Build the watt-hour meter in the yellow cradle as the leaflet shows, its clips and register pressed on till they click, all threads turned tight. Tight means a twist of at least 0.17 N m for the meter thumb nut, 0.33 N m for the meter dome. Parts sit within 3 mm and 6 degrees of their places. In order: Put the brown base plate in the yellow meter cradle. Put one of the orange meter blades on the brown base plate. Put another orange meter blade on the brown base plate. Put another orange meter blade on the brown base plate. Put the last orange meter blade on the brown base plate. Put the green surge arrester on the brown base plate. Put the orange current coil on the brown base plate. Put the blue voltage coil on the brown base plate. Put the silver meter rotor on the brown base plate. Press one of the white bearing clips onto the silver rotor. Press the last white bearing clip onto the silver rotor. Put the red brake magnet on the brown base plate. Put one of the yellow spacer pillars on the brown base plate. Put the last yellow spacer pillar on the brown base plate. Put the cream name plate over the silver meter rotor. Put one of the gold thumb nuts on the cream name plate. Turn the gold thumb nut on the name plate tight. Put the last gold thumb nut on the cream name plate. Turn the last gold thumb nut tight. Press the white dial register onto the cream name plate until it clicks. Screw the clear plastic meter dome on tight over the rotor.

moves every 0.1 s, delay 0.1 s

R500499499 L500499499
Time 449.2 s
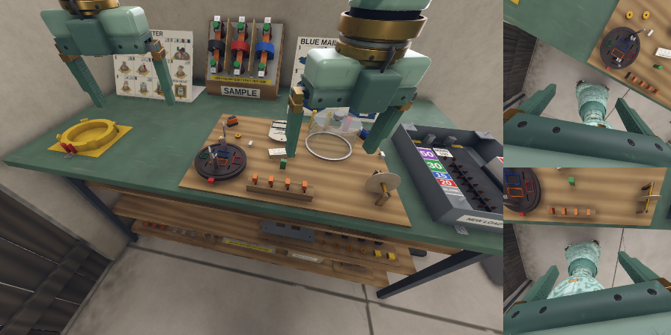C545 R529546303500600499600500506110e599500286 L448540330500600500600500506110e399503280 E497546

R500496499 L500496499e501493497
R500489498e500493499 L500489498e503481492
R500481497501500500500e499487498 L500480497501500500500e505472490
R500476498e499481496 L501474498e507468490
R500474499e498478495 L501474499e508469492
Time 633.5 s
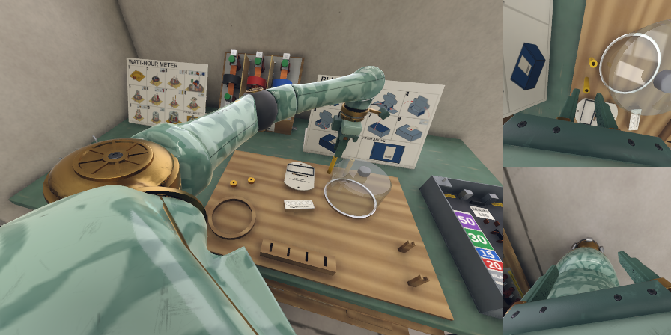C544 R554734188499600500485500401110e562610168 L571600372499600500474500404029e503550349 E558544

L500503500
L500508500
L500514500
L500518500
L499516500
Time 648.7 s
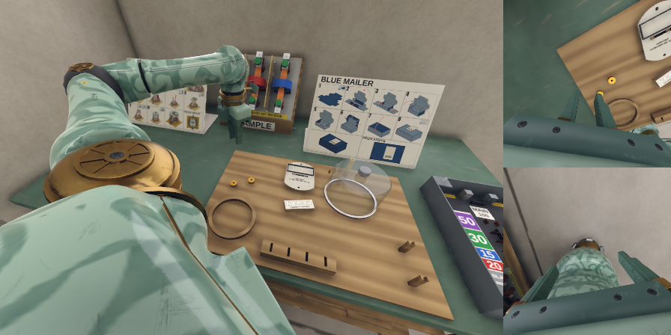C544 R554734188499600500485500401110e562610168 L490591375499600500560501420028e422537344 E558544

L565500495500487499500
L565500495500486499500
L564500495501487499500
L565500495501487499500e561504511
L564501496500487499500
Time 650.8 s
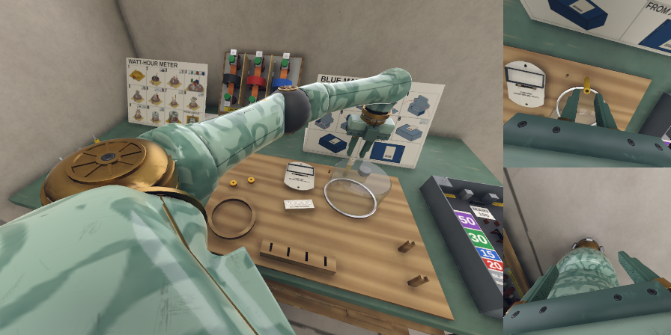C544 R553734188499600500485500401110e562610168 L585601368500600500597500474028e518545339 E558544

L500505500
L500510500
L500515501
L500517501501500500500
L500516500
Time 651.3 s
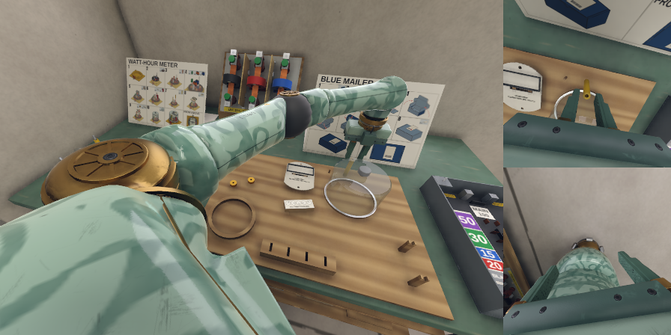C544 R553734188499600500485500401110e563610168 L585606369500600500597500474028e519547339 E558544

L500511500
L500507500
L500503500
hold
hold
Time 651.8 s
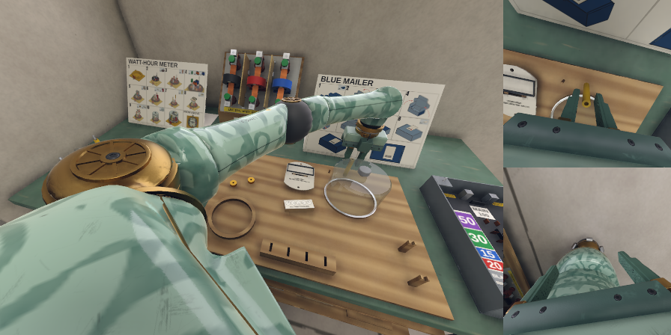C544 R553734188499600500485500401110e562610168 L585611369500600501597500474028e520550337 E558544

L499500500500500500472
hold
hold
L500499500
hold
hold
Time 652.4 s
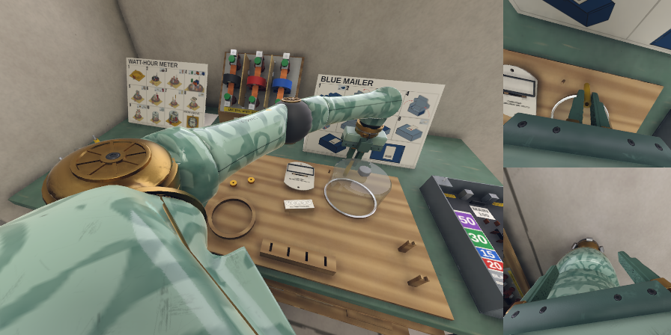C544 R554734188499600500485500401110e563610168 L585611369500600501597500474013e520550337 E558544

hold
L500495499
L499489499
L497480500
L493474501
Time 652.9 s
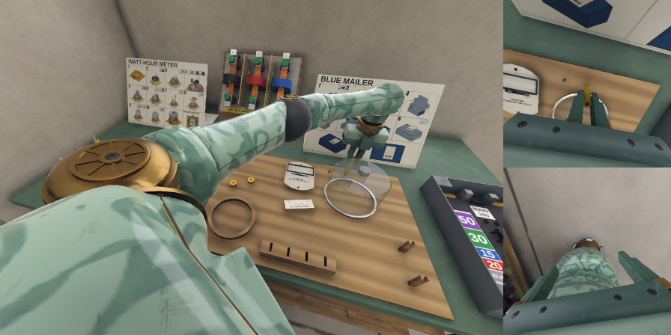C544 R553734188499600500485500401110e562610168 L585608369500600501597500474013e519549338 E558544

L480471504
L466472506
L451476508e447488532
L443482509e441490528
L438488509
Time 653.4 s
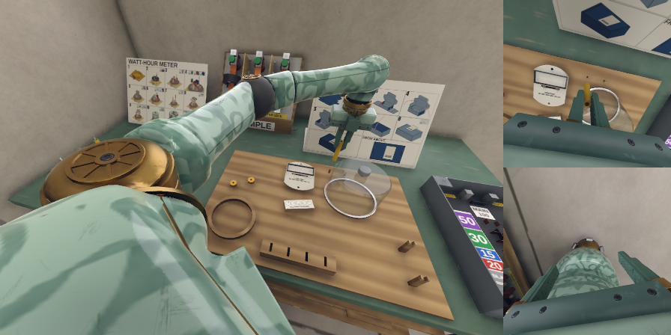C544 R554734188499600500485500401110e562610168 L568594372501600502597500474013e501544351 E558544

L437492508
L436494507
L436494507
L436494506
L436494505
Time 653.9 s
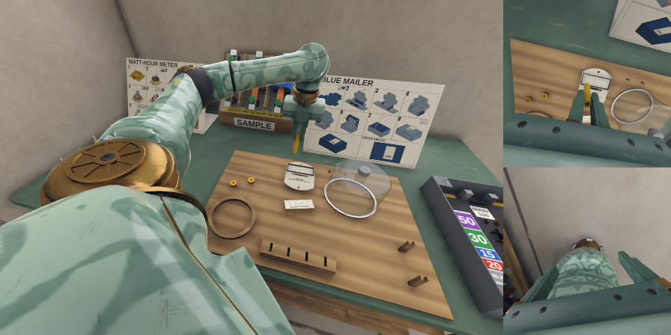C544 R554734188499600500485500401110e562610168 L537589376501600501597500474013e466542359 E558544

L436495504
L436495503
L436494503
L436493502
L436494500
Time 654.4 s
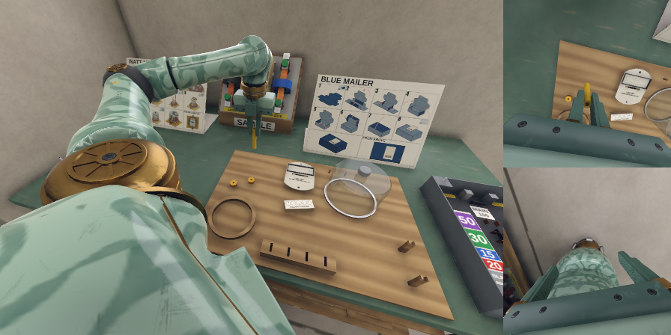C544 R554734188499600500485500401110e562610168 L498586378500600501597500474013e435539352 E558544

L436494499
L436494499e458497466
L437494498e464501466
L436494497e466501463
L436494496e470500462
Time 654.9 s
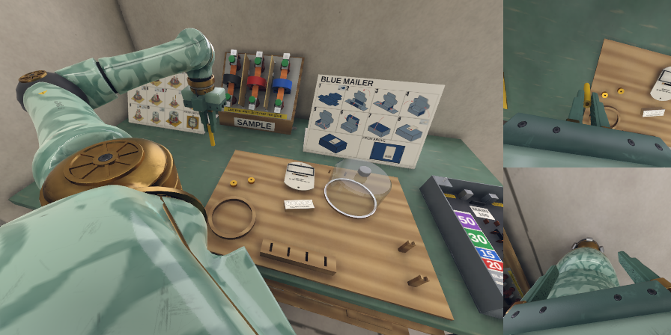C544 R554734188499600500485500401110e562610168 L467583378500600501597500474013e410537334 E558544

L436494494e475503464
L436493494e478505464
L436494493500499501500e482504466
L436494492e486505469
L437494491e489505473
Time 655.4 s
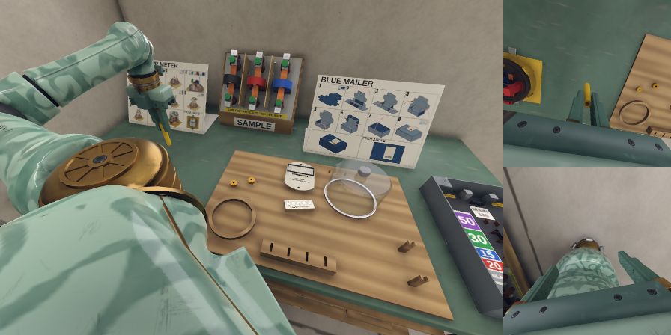C544 R554734188499600500485500401110e562610168 L429579374500600500597500474013e396539313 E558544

L438494491e491505475
L437494490e493503478
L437494488e495504482
L438493487e497505488
L438494487e498504493
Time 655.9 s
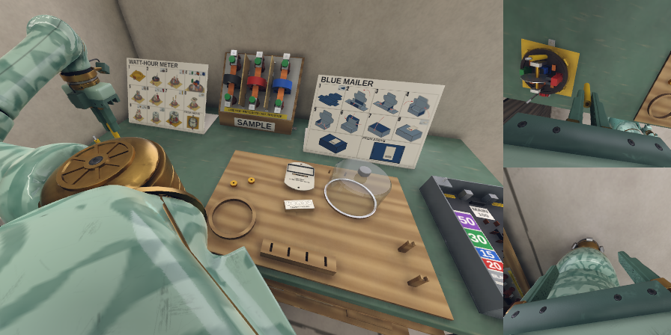C544 R554734188499600500485500401110e562610169 L394576369500600500597500474013e391542300 E558544

L438494486e499502497
L440495485
L448498487
L457502489
L472505493
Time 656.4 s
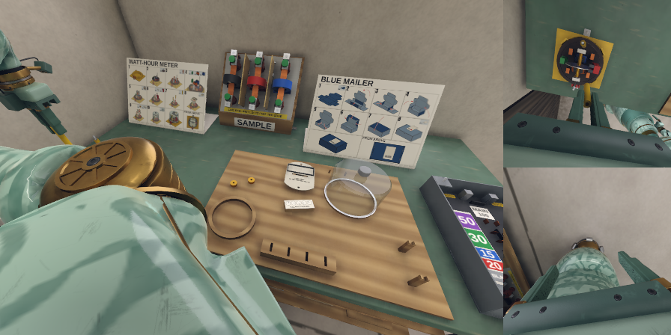C544 R554734188499600500485500401110e562610168 L363573361501600500597499475013e391543299 E558544

L487506497
L496504499
L499501500
L500500500499500500500
hold
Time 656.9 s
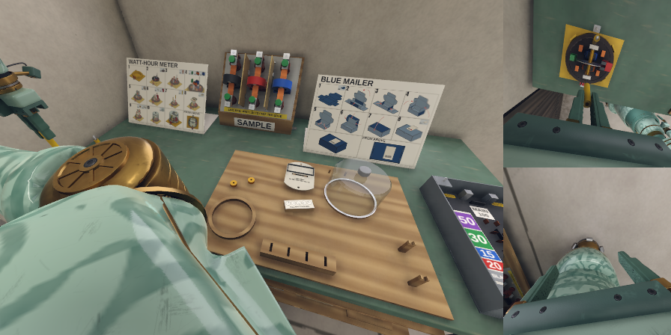C544 R554734188499600500485500401110e562610168 L358576360500600500597500475013e392545300 E558544

hold
L500499500
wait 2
L499500498
L497501495501500500500
L497502493
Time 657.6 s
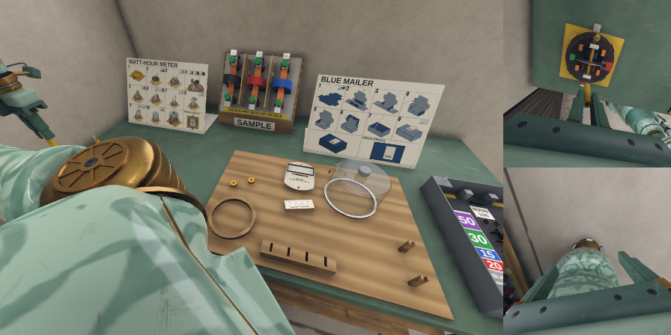C544 R554734188499600500485500401110e562610168 L357576359500600500597500474013e392544300 E558544

L497501494
L498502496
L499503499
L500504500
L500506500
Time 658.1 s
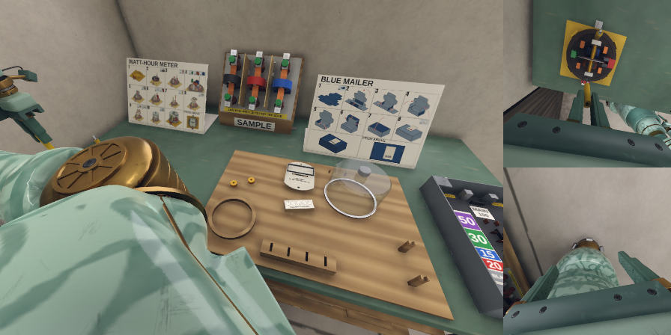C544 R554734188499600500485500401110e562610168 L356577357500600500597500474013e391546298 E558544

L500505499
L500503499
L500501500
hold
hold
L500502500
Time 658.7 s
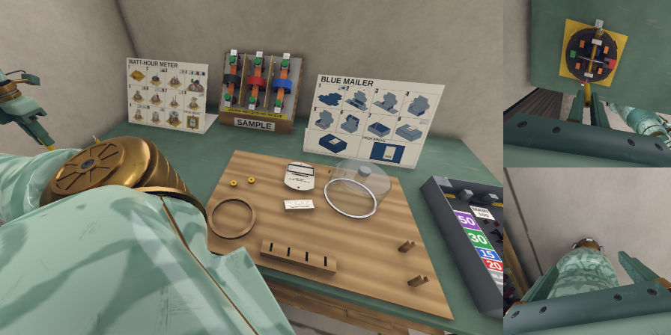C544 R554734188499600500485500401110e562610168 L356579357500600500597500474013e391548298 E558544

L500504500
L500505500
L500505500
L500505500
L500504499
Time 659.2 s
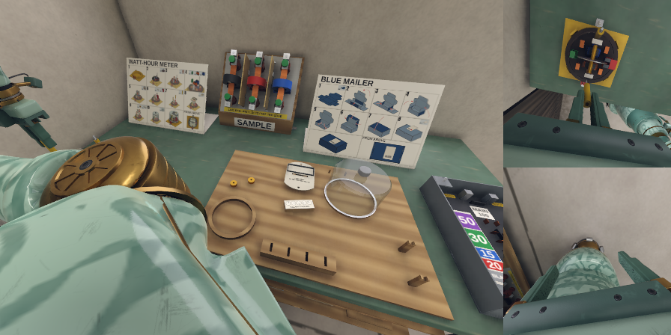C544 R554734188499600500485500401110e562610168 L356581357500600500597500475013e392549298 E558544

hold
hold
L500502500
hold
hold
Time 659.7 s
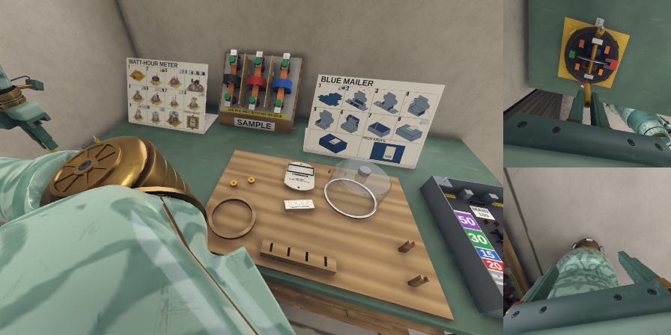C544 R554734188499600500485500401110e562610168 L356583357500600500597500475013e392550298 E558544

L500503500
L500509500
L500516500
L500522500
L500526499
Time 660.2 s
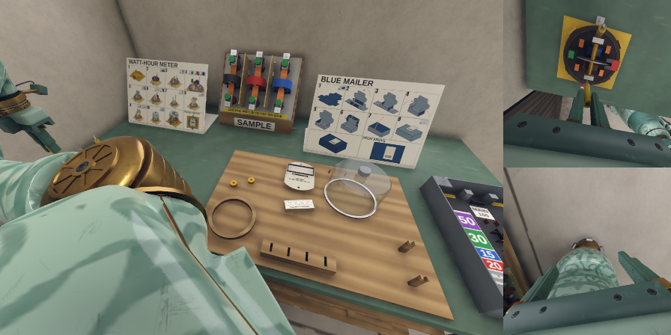C544 R554734188499600500485500401110e562610168 L356587357500600500597500474013e392553298 E558544

L500526500e506522503
L500523500
L500518500
L500511499
L500505500
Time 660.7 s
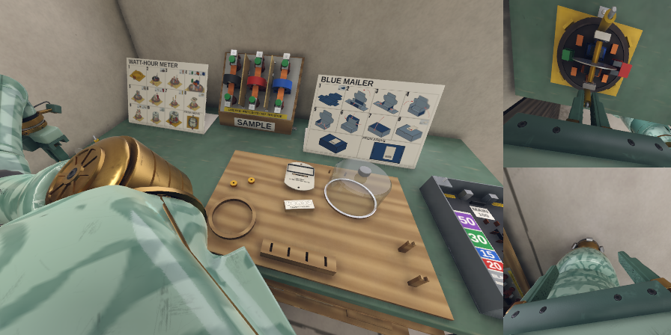C544 R554734188499600500485500401110e562610168 L356599357500600500597500474013e395564298 E558544

L500502500
hold
hold
hold
L500499500500500500510
L500499500500500500509
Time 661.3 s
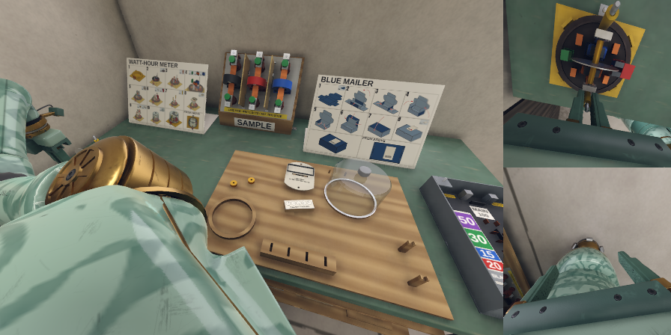C544 R554734188499600500485500401110e562610168 L356602357500600500597500474013e395565298 E558544

hold
hold
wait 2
L500495500
L500489500
L500481499
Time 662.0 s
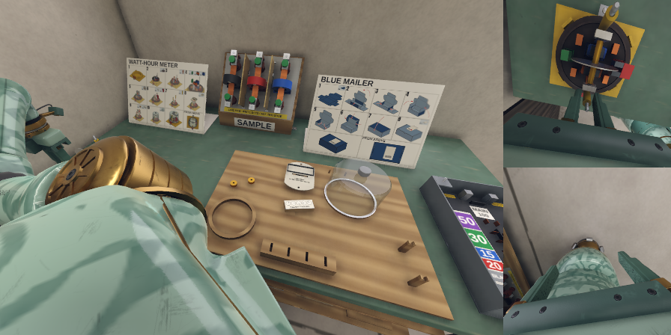C544 R554734188499600500485500401110e562610168 L356601357500600500597500474022e395564298 E558544

L502475500
L510476506
L520481513
L533490521e500494506
L545499527500500499509e502499510
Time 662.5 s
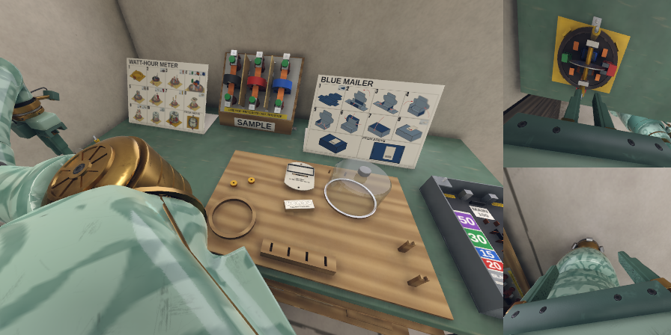C544 R554734188499600500485500401110e562610169 L361590360499600500597501474022e393555298 E558544

L552503530e503499512
L555505529500500500518e505500515
L556506527e505499517
L558506526500500499510e507499519
L560507524e508498521
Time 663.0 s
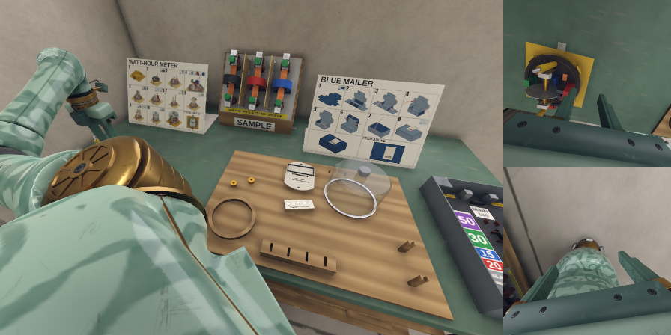C544 R554734188499600500485500401110e562610168 L389591375499600500597501475040e395555305 E558544

L560506522501500499509e509497523
L561506519e510495524
L561506516500501499509e512495525
L562507514e515497527
L562507512500500499509e517496528
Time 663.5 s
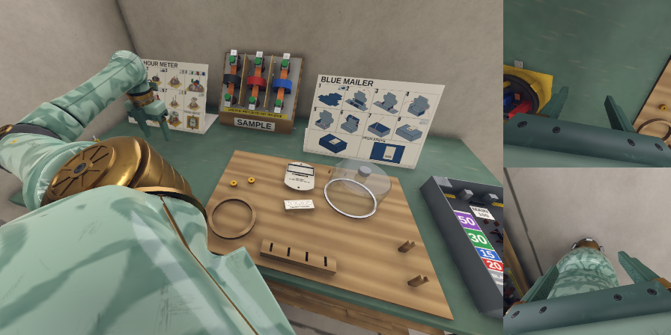C544 R554734188499600500485500401110e562610168 L422595386499600500597501474068e400552318 E558544

L562506508e518492528
L563505505501500500509e520492527
L564506503e523491528
L563506501500500499510e526488529
L563506498e529488528
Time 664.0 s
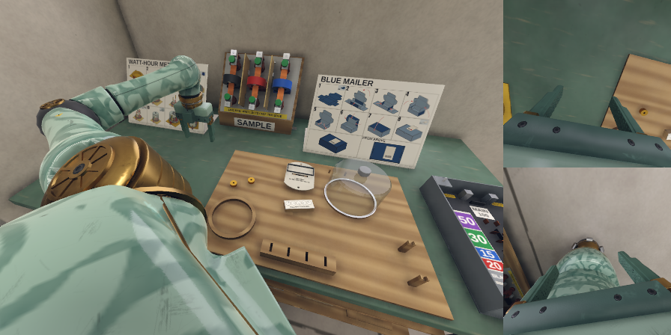C544 R554734188499600500485500401110e562610168 L457599390499600500597501474086e411548334 E558544

L563506495501500499509
L562506492
L562506489500500499505
L562506487
L561506485
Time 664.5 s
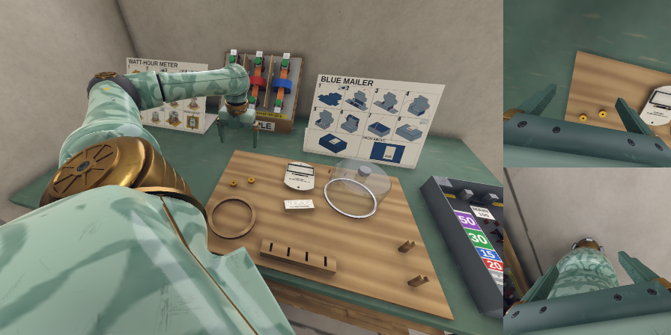C544 R554734188499600500485500401110e563610168 L492603386499600500597501474110e430541349 E558544

L561505482e548488518
L561506480
L559507479
L557510478
L551512479
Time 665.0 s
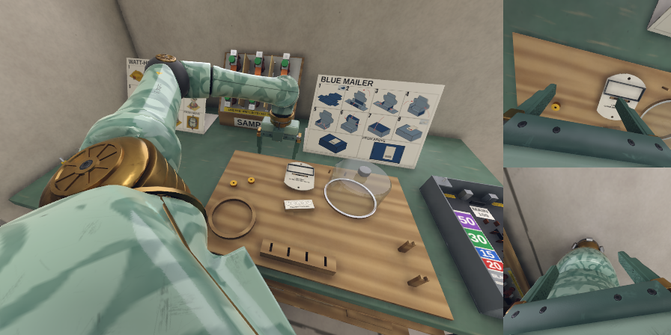C544 R554734188499600500485500401110e562610168 L524608375499600500597501475110e457536358 E558544

L540515482
L525513489
L512509495
L504504499
L501501500
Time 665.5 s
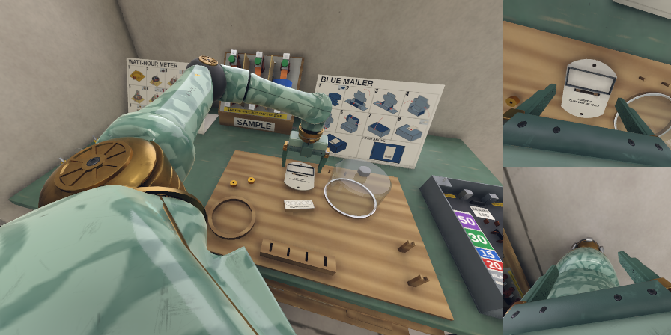C544 R554734188499600500485500401110e562610168 L543615367499600500597501474110e474537358 E558544

hold
hold
hold
L500503500
L500507500
L500513500
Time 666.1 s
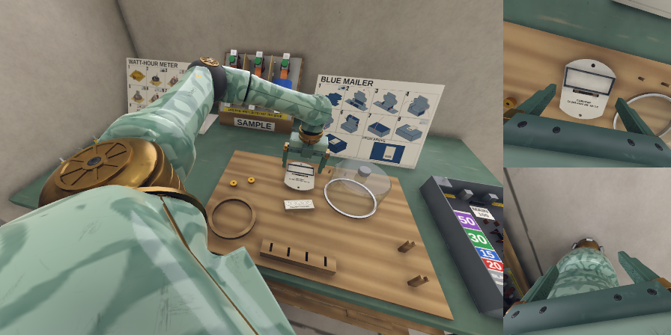C544 R554734188499600500485500401110e562610168 L543615367500600500597500474110e475538358 E558544

L500516500
L500514499
L500509499
L500504500
hold
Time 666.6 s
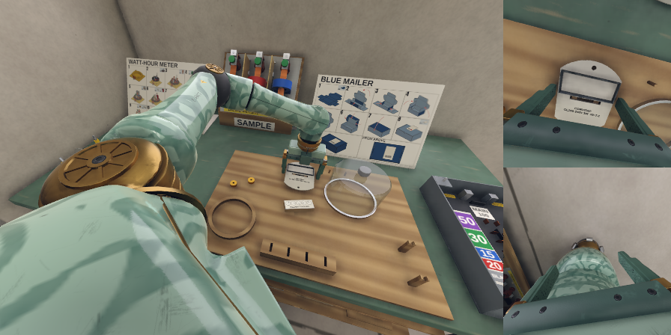C544 R554734188499600500485500401110e562610168 L543622367500600500597500474110e476541358 E558544

hold
L499500500501501500460
L499500500501500500460
L500499500500500500460
L500499499499500500490
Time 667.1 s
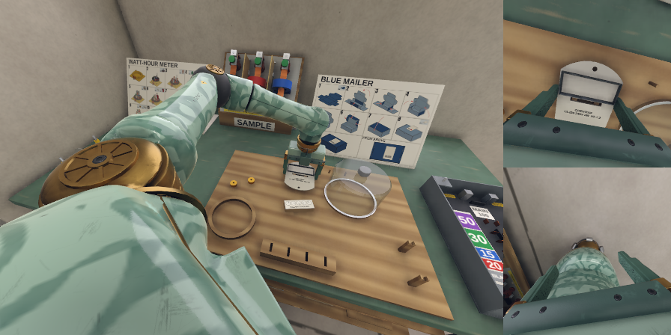C544 R554734188499600500485500401110e562610168 L543623367500600501597501474099e476541358 E558544

L500499499500500500490
L500499500500500500490
hold
hold
hold
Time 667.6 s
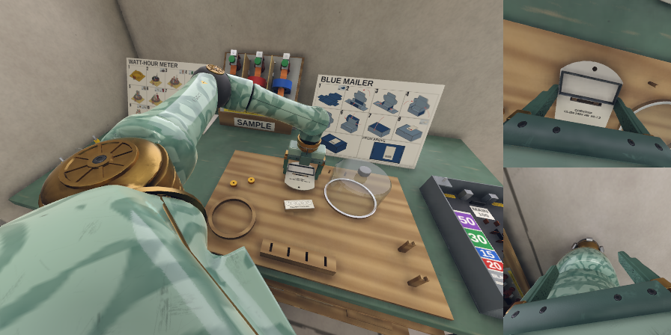C544 R554734188499600500485500401110e562610168 L543623367500600501597500474099e477541358 E558544

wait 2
L499495500
L498489500
L493480499e490488501
L484473499
L468472500
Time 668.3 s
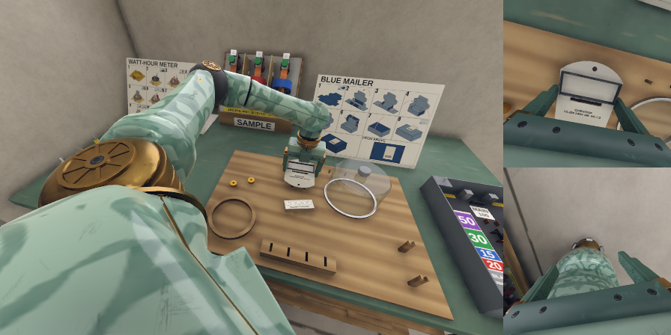C544 R553734188499600500485500401110e562610168 L542618367500600501597500474099e474538358 E558544

L453474502
L443480502
L438485501
L436489501
L435492501
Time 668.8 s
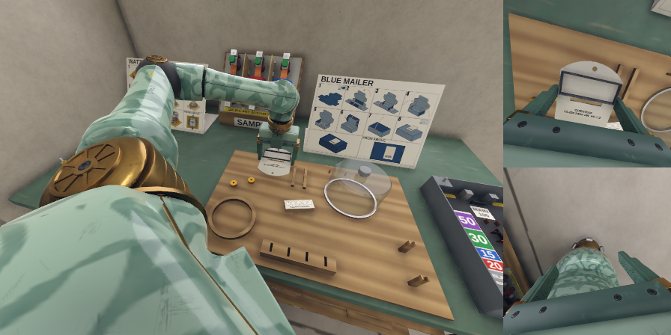C544 R554734188499600500485500401110e562610168 L517606368501600501597500474099e446537356 E558544

L435493501
L435492502
L434492502e452520461
L434493501e456519458
L435493501e464517458
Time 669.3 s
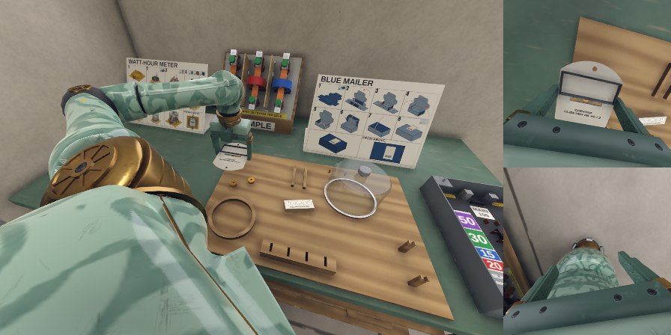C544 R554734188499600500485500401110e562610168 L485602369501600501597500474099e415547338 E558544

L434492502e470513459
L434492502e475511460
L435493502e480509463
L435492502e484505467
L435492502e488505471
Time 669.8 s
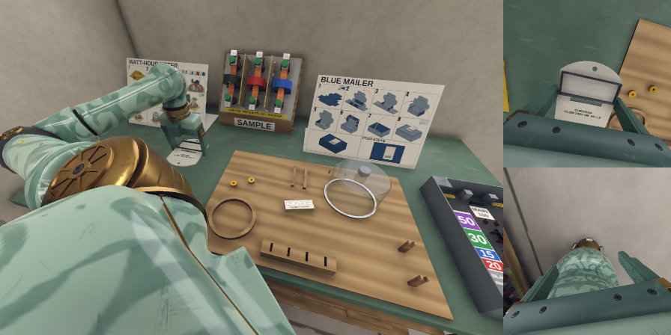C544 R554734188499600500485500401110e562610169 L449598370501600500596499474099e399555316 E558544

L434492501e491505475
L434492501e494503481
L433491502e496502487
L434491502e498502492
L435492501e499500498
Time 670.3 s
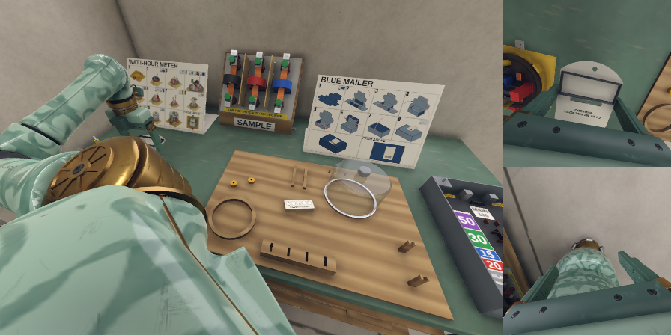C544 R554734189499600500485500401110e562610169 L410593371501600500596499474099e395557303 E558544

L434492501e500497502
L434491502e501492509
L435492502e503491517
L443496502e507496522
L454500501
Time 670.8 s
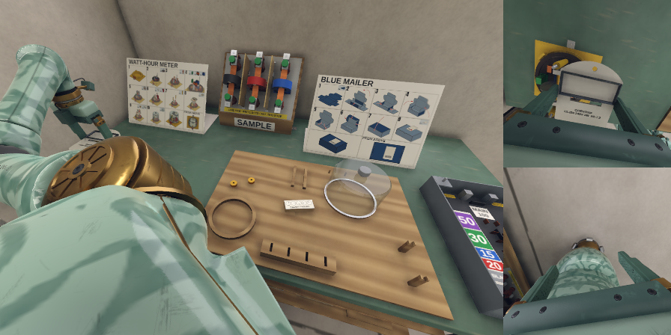C544 R554734188499600500485500401110e562610168 L375589372501600500596499474099e395555307 E558544

L471504500
L486506500
hold
L499500500
hold
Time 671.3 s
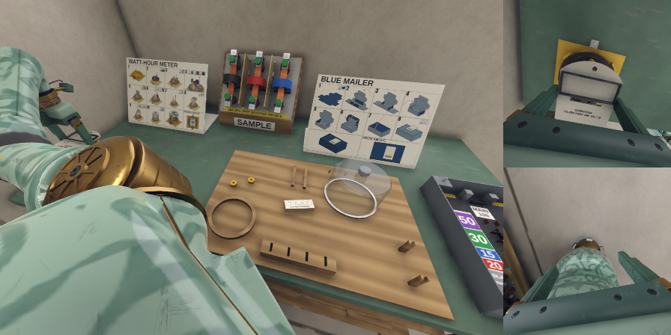C544 R554734188499600500485500401110e563610168 L361590373500600500597500474099e398554313 E558544

hold
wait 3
L500501500
L500503500
L500507500
L500509500
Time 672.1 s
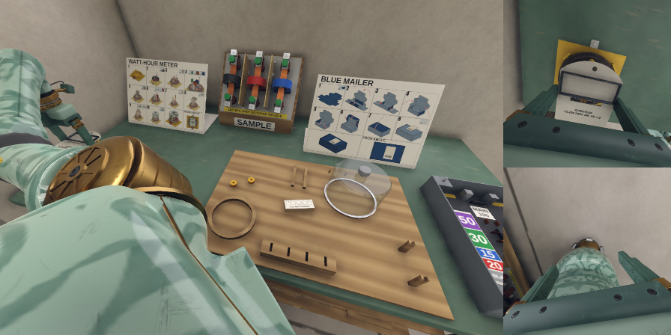C544 R554734188499600500485500401110e563610168 L361592373500600500596500474099e398555313 E558544

L500507500
L500504499500499500500
L500502499
hold
hold
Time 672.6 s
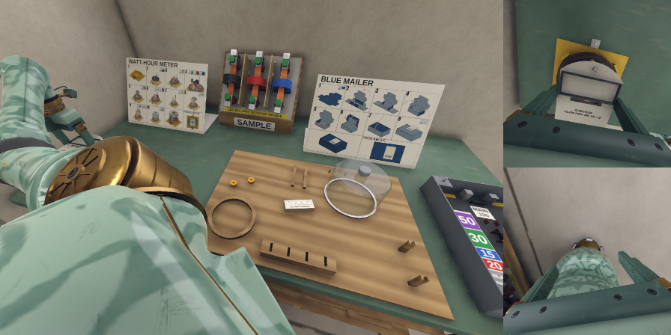C544 R554734188499600500485500401110e563610168 L360595373500600500597500475099e398557313 E558544

hold
L500501500
L500504499
L500504499
L500503500
L500503500
